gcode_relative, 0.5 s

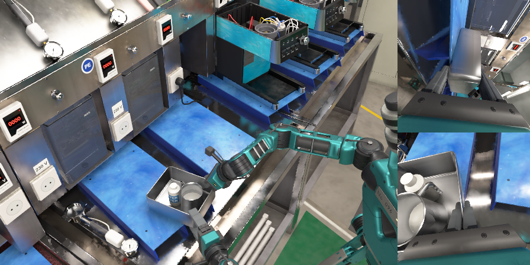R 610 -285 896, 53 -40 -75, -60 -80 0, 7. L 663 -139 893, 32 -95 -3, 1 -3 100, 70. Camera 731 574 1893, -10 -75 -66, -99 16 -4

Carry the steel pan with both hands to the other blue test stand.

T1 G91 G1 X-2.1 Y-2.6 Z13.3 A0.0 B0.0 C0.0 S0.0
T2 G91 G1 X-1.9 Y-2.4 Z13.4 A0.0 B0.0 C0.0 S60.1
